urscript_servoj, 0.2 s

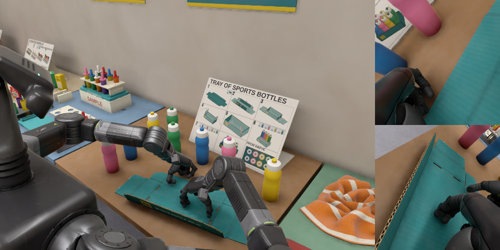R joints 64 40 -63 100 91 -70 -41, 445 -85 16, 1 1 -100, -1 100 1, 74, tips 14 1 124, 24 92 125, 7 88 124, -10 40 62, -21 39 56. L joints 82 28 -89 94 54 -66 53, 536 53 -1, -11 4 -99, -94 32 12, 30, tips 16 -16 107, 16 -78 107, 6 -44 74, -10 -40 66, -21 -39 60. Torso joints 242. Base. Camera -103 -510 699, 68 56 -48, 61 -79 -4
servoj([1.1087, 0.6921, -1.0968, 1.7432, 1.5814, -1.2156, -0.7091]) # right
rq_move(57) # right
set_thumb([0.014, 0.001, 0.124]) # right
set_index([0.024, 0.092, 0.125]) # right
set_middle([0.007, 0.088, 0.124]) # right
set_ring([-0.010, 0.040, 0.062]) # right
set_little([-0.021, 0.039, 0.056]) # right
servoj([1.4262, 0.4902, -1.5466, 1.6366, 0.9491, -1.1603, 0.9204]) # left
rq_move(174) # left
set_thumb([0.016, -0.016, 0.107]) # left
set_index([0.016, -0.078, 0.107]) # left
set_middle([0.006, -0.044, 0.074]) # left
set_ring([-0.010, -0.040, 0.066]) # left
set_little([-0.021, -0.039, 0.060]) # left
set_torso([0.242])
set_base([0.000, 0.000, 0.0000])

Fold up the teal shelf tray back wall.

servoj([1.0825, 0.6941, -1.1057, 1.7272, 1.5751, -1.1982, -0.7324]) # right
rq_move(97) # right
set_thumb([0.015, 0.006, 0.125]) # right
set_index([0.023, 0.088, 0.126]) # right
set_middle([0.007, 0.089, 0.125]) # right
set_ring([-0.010, 0.040, 0.060]) # right
set_little([-0.020, 0.039, 0.055]) # right
servoj([1.4188, 0.4934, -1.5496, 1.6531, 0.9405, -1.1649, 0.9321]) # left
set_thumb([0.016, -0.015, 0.108]) # left
set_index([0.016, -0.079, 0.108]) # left
set_middle([0.007, -0.044, 0.075]) # left
set_ring([-0.010, -0.040, 0.065]) # left
set_little([-0.021, -0.039, 0.059]) # left
set_torso([0.241])
